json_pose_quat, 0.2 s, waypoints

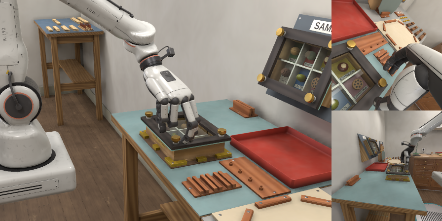R 468 -141 102, -1 -1 -100, 35 -94 0, 79, tips 21 16 176, 34 117 178, 9 117 178, -14 57 93, -30 55 84. Base. Camera 13 -1145 555, 37 87 -33, 92 -39 1
{"arm": {"position": [0.468, -0.141, 0.102], "rotation": [0.002, 0.984, 0.176, -0.006], "gripper": 0.079, "thumb": [0.021, 0.016, 0.176], "index": [0.034, 0.117, 0.178], "middle": [0.009, 0.117, 0.178], "ring": [-0.014, 0.057, 0.093], "little": [-0.030, 0.055, 0.084]}, "base": [0.000, 0.000, 0.000]}

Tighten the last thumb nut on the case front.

{"arm": {"position": [0.469, -0.139, 0.134], "rotation": [0.003, 0.985, 0.174, -0.004], "middle": [0.009, 0.116, 0.178], "ring": [-0.014, 0.058, 0.094]}}
